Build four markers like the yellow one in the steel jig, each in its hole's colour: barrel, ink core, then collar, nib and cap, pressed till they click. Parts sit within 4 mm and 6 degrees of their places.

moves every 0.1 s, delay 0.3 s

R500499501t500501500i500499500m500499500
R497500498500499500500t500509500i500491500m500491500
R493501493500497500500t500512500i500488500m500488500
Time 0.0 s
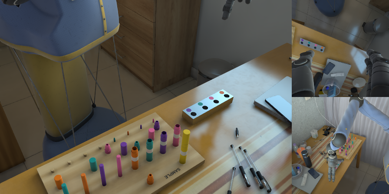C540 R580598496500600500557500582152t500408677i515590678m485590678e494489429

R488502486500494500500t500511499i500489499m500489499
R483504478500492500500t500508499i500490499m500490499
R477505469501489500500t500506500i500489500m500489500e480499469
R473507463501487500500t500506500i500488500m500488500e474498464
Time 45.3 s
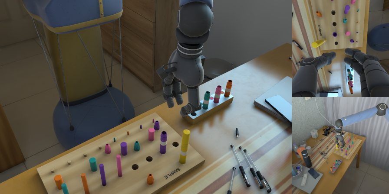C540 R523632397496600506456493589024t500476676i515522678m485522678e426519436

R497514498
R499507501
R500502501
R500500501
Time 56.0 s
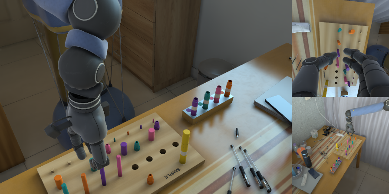C540 R467636355493600506443491582016t500480677i515518678m485518678e396519426

R500501502
hold
R501499502
hold
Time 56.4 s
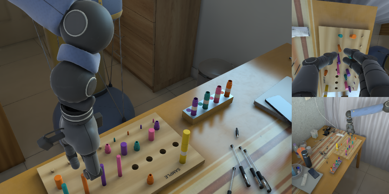C540 R465640353493600506443491582016t500480677i515518678m485518678e394524424

hold
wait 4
R500501501
R500505502
R500508502
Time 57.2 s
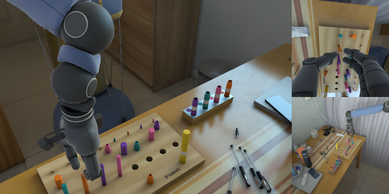C540 R465640353493600506443491582016t500480677i515518678m485518678e394524424

R500509502
R500508501
R500506501t500504500i500496500m500496500
R500503501t500505500m500495500
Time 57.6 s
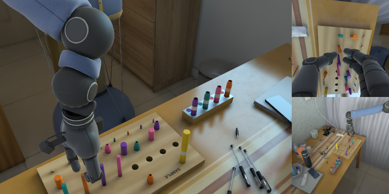C540 R465643353493600506443491582016t500480677i515518678m485518678e393525423

R500500502t500505500i500495500m500495500
Rt500505500i500495500m500495500
Rt500505500i500495500m500495500
Rt500500499i500501500m500495500
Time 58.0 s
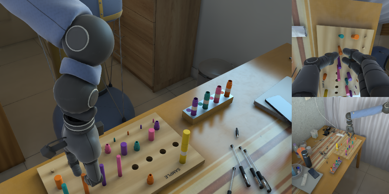C540 R465646353493600506443491582009t500484677i515515678m485515678e394527423

Rt500501500i500499500m500499500
Rt500504498i500496498m500499499
R500495501t500504499
R500489501
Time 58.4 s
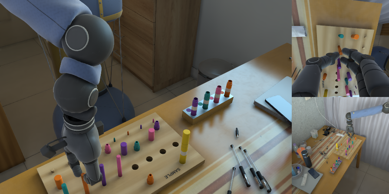C540 R465646353493600506443491582003t500486677i515514679m485509678e393527423

R500477502
R502465504
R505454506
R510448510
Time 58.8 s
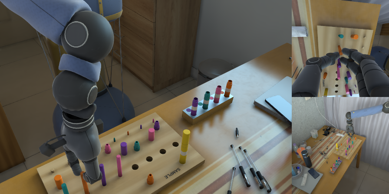C540 R465644353493600506443491582001t500487677i515513678m485509677e393526423

R516450515
R523455521
R529463527e523483513
R535470532e524483515
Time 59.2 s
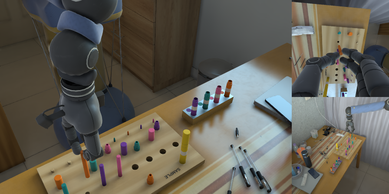C540 R468624356493600505443492582001t500487677i515513678m485509677e394517427

R539479536e527482517
R540487537e528487515
R541494538e526496510
R541498538e525502507
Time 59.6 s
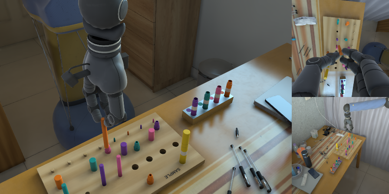C540 R481610367493600505443492582001t500487677i515513678m485509677e400507433

R541499538e525504506
R542499538e527505507
R542500538e529503510
R542500538e532497516
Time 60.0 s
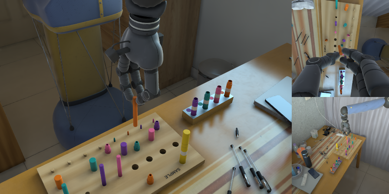C540 R499608383492600505443491582001t500487677i515513678m485509677e411502438

R541499538e532497517
R541499538e532502515
R542500538
R542501538
